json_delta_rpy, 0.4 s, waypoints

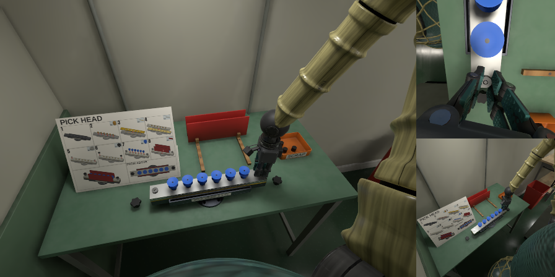R 487 -395 953, 0 0 -100, 90 -44 0, 17. Base. Head -22 44. Camera 126 -32 1577, 67 -27 -70, -38 -93 0

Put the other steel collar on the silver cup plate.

{"arm": {"position": {"x": 0.0, "y": 0.3, "z": -7.2}, "rotation": {"roll": -0.1, "pitch": 0.0, "yaw": 0.0}, "grip": 0.00}, "base": {"forward": -0.1, "left": 0.0, "turn_left": 0.0}}
